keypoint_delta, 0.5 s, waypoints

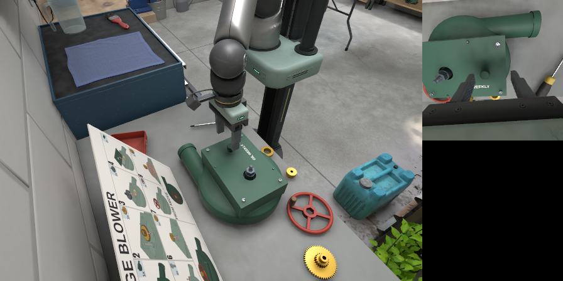R 36 478 446, 3 100 -5, -48 6 87, 66. Camera 629, -1 74 67, 100 2 0

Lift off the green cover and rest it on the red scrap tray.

R500530499500500500500501500
